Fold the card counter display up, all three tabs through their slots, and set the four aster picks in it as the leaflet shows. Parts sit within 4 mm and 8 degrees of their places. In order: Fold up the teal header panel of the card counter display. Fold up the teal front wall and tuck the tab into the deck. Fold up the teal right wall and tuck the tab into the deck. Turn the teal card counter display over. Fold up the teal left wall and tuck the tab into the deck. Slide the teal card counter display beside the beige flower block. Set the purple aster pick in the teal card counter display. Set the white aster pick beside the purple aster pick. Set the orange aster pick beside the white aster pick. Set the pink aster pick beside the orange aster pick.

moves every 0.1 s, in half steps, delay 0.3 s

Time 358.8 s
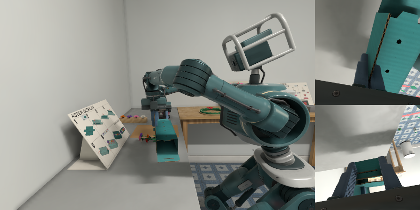C511 R505564452502571429600500502040e563518537 L495557425500600500600500503001e523502355

R500498480
R500500488
hold
hold
hold
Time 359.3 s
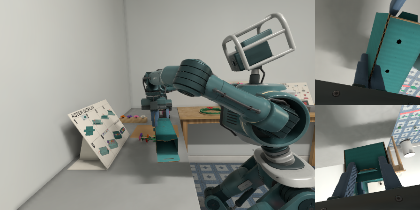C511 R505562445502571430600500502040e560517534 L495557425500600499600500503001e523502355

R492482513e504490499
R479462525
R466448518
R460446497
R466464476
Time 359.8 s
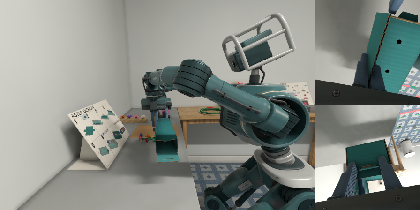C511 R503558448502571429600500502040e561515534 L495557425500600500600500502001e523503355

R477490459
R489514449
R497528449
R502522468
hold
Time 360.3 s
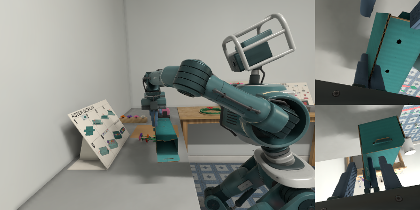C511 R495551440502571429600500503040e554513525 L495557425500600500600500503001e523503355

R500500500
R500500500500500500460
hold
hold
R500500502
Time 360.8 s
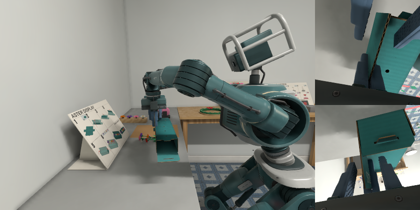C511 R496554436502571429600500502037e552514523 L495557425500600500600500503001e523503355

hold
hold
hold
hold
L496500499500498500534
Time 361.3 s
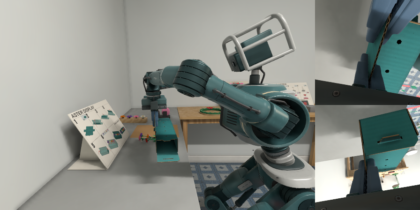C511 R495554436502571429600500502002e552514523 L495557426500600500600500502001e523503355

hold
hold
L502500500500500498500
hold
hold
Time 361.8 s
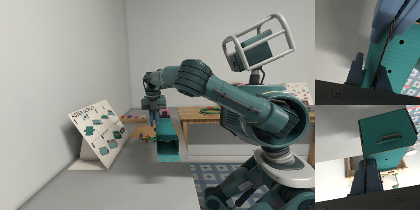C511 R496554436502571430600500502001e552514523 L495557425500600500600500503025e523503355

L499498494
L501484472
L502472443
L502478417e523494427
L504494399502500500505e530504410
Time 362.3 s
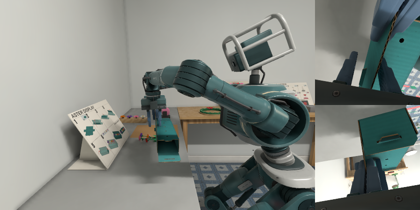C511 R495554437502571429600500503001e552514523 L495556423500600500600500503035e523502353

L505502393510500500500e539518395
L506506395518500499500
L506506399526500501500
L505508403534500502500
L512512409536500500500
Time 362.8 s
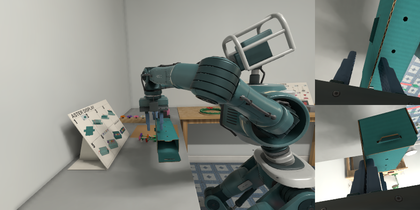C511 R496554436502571429600500503001e552514523 L495554397500600508600500503040e532506327

L522520412536500500500
L530530420536500500500
L539540430536500500500
L539552442532498502500
L532562457524498500500
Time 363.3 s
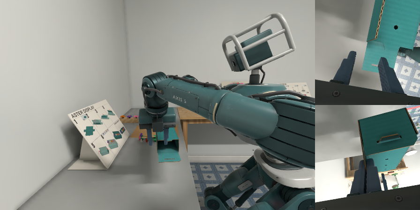C511 R496554436502571429600500503001e552514523 L499558374499593538600500502040e549522304

L518566489514500500500
L506558521
L500520533
L498478532
L499450526
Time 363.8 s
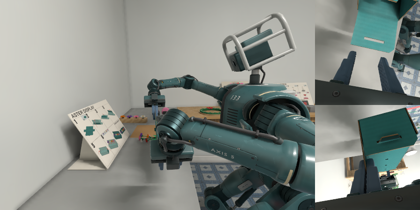C511 R496554436502571430600500503001e552514523 L506574365498582558600500502040e570537292

L498442524
L496448532
L497460540e471474513
L499472542e474476512
L499482540e476480512
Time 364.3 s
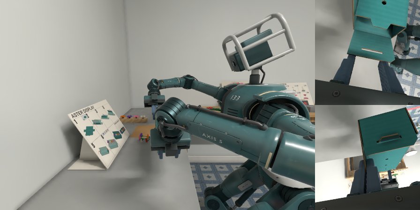C511 R496554436502571430600500503001e552514523 L506564373498582557600500503040e564533294

L500492533500500498500
L500498524
L500500514
hold
hold
